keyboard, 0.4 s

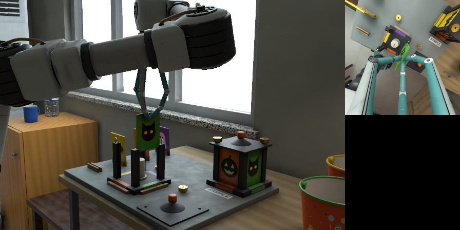R -67 190 1013, -1 100 2, 67 2 -74, 0, tips 0 -8 199, 5 4 198, -4 4 199. Base. Camera 1224, 0 18 98, 100 -1 0

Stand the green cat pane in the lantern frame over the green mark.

> f41 s1 z11
